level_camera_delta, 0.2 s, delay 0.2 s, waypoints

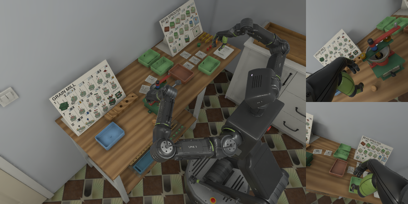R 392 969 1121, -20 97 -17, -61 1 80, 26, tips 15 26 124, 24 67 125, 6 67 125, -10 40 66, -22 39 60. L -3 1075 772, -1 100 0, 75 1 -66, 37, tips 16 -23 123, 23 -75 125, 6 -74 124, -10 -41 65, -21 -39 58. Base. Camera 1287, -1 81 59, 100 1 0

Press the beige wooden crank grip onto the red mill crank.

R500500500500500500501t500499500m500500500r500500500l500500500 L497595484500501500512t500508501i500496501m500496501r500500501l500501501 B500500500
